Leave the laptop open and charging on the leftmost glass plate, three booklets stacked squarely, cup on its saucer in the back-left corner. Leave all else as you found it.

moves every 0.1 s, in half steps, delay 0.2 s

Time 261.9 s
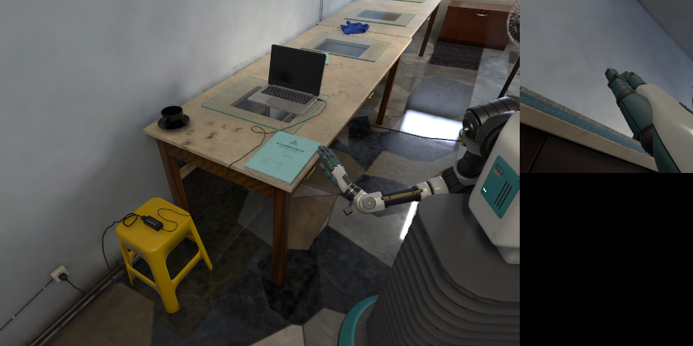C540 R549701486422527557488405529029t556604574i527643596m505653602r482645597l460622585e660674442

R419432476505472508500
R416432472504470507500
R419430473504468507500
R419428473506468506500
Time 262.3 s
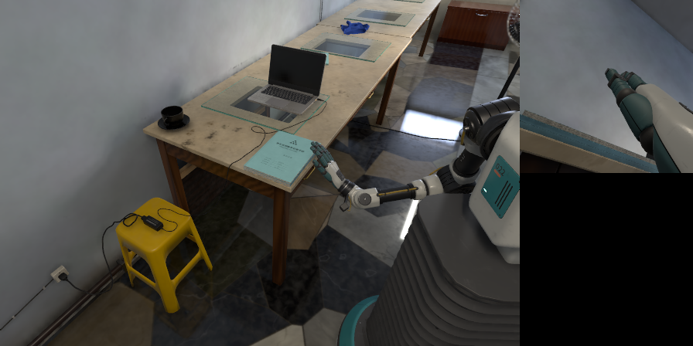C540 R538692483415522547489404525029t556604574i527643596m505653602r482645597l460622585e656675444

R421428472507470503500
R421426469507470500500
R423424468508468497500
R424422470508468495500
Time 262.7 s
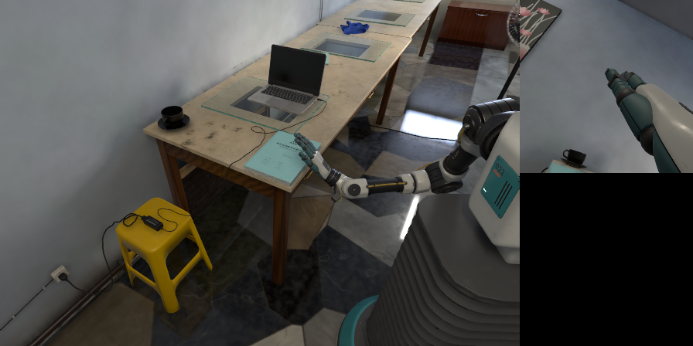C540 R522679477406518529487403519029t556604574i527643596m505653602r482645597l460622585e647675449

R424420472509470492500
R425420474511472488500
R426418473512474485500
R430416475514474482500
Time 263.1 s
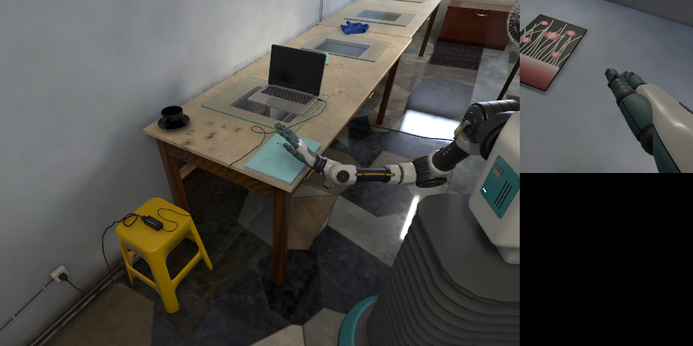C540 R506664470402520509481402510029t556604574i527643596m505653602r482645597l460622585e636673454

R436414477515476479500
R444418479514478477500
R454420484513482475500
R464422492513484473500
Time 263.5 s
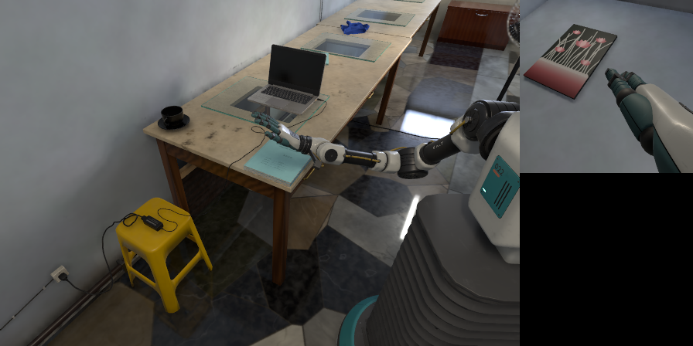C540 R491649465405532494468405496029t556604574i527643596m505653602r482645597l460622585e623668460

R473424503513490473500
R481428514512494471500
R490432525509502469500
R499432536506508468500
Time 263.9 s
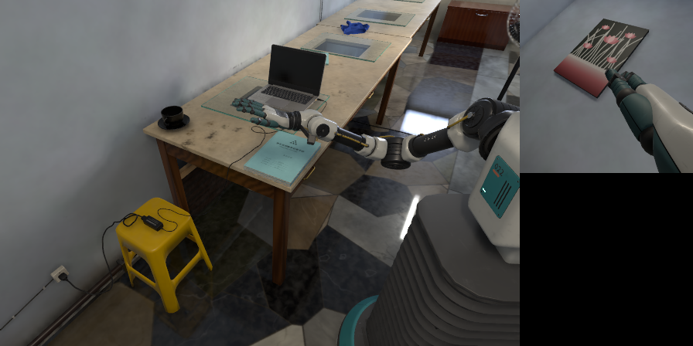C540 R483635464414549488453413483029t556604574i527643596m505653602r482645597l460622585e610660465

R509436544504516469500
R516438551504520469500
R525442555500524469500
R532448558498526471500
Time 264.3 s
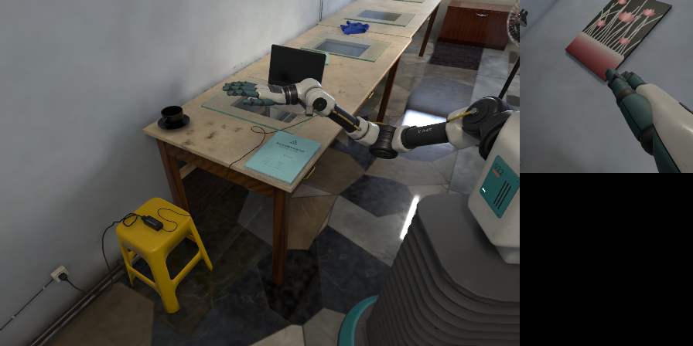C540 R483622473428569496432429483029t556604574i527643596m505653602r482645597l460622585e598649470

R538454556497528473500
R541458554496528474500
R545462549494530475500
R546466547493528478500
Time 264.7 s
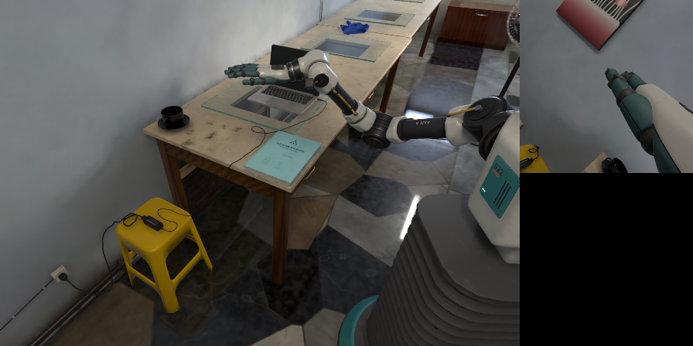C540 R489613485444582506417444498029t556604574i527643596m505653602r482645597l460622585e593640473

R531478527496520486500
R514488510
R503496498
hold
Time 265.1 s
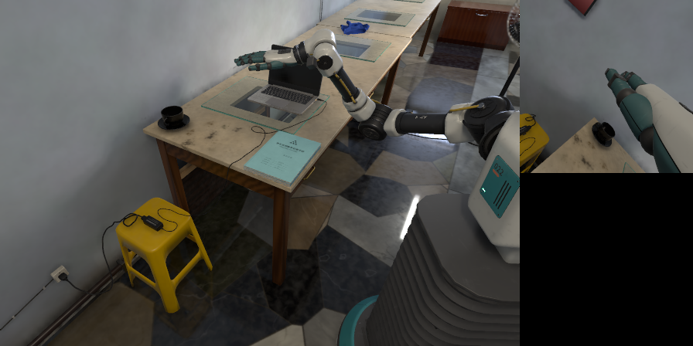C540 R497608493455589511412454514029t556604574i527643596m505653602r482645597l460622585e591636474

hold
hold
B499499500
B498497501
B497496501
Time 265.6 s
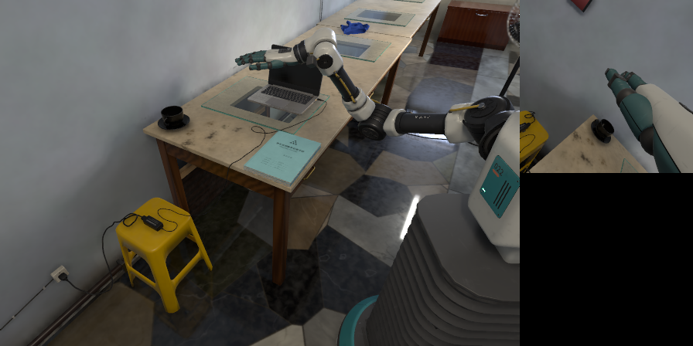C540 R497608493456589511412455514029t556604574i527643596m505653602r482645597l460622585e591636474

B496495501
B496493502
B495492503
B494490503
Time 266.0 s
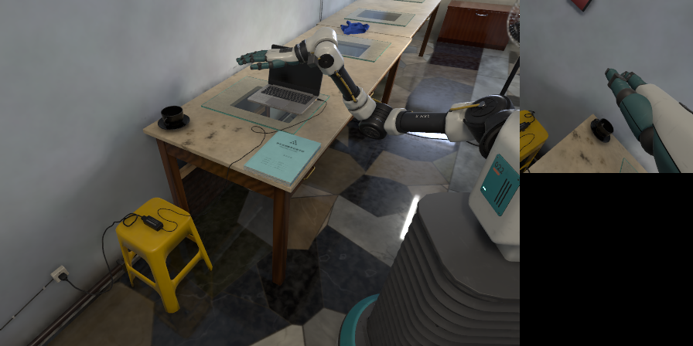C540 R498608495456589511412455514029t556604574i527643596m505653602r482645597l460622585e593636476

B492489502
B491488503
B491487503
B490485504
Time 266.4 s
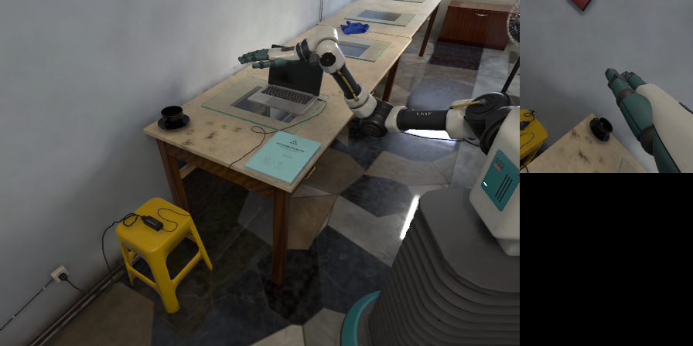C540 R500608498456589511412455513029t556604574i527643596m505653602r482645597l460622585e595636480

B489484504
B488483505
B488481505
B487480505
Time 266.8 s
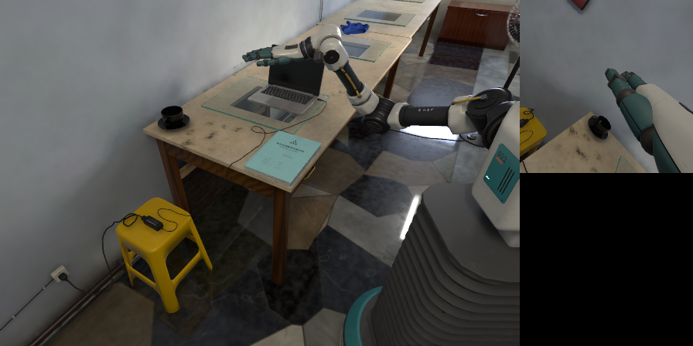C540 R503608503456589510412455512029t556604574i527643596m505653602r482645597l460622585e598636486

R502496499 B486479505
B485478506
B484477507
B483476507
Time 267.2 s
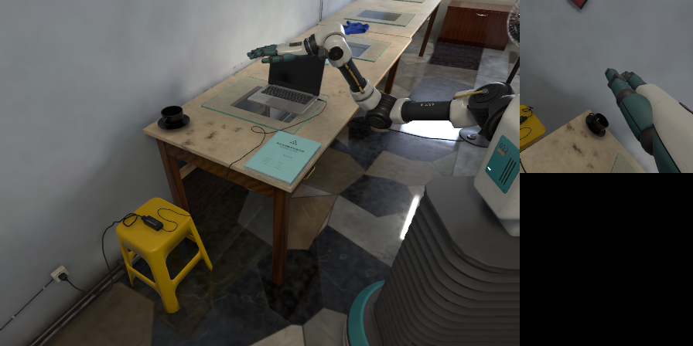C540 R507608508456589510411455511029t556604574i527643596m505653602r482645597l460622585e601636492

B482474506
B482473507
B481472507
B480471508
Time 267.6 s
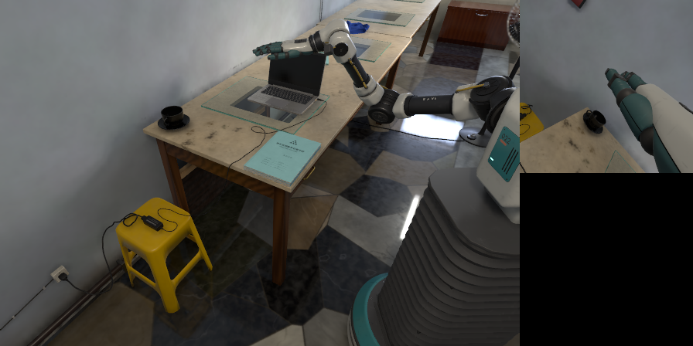C540 R512608517455589509411455509029t556604574i527643596m505653602r482645597l460622585e608636503

B480470508
B480469508
B478468508
B478467509
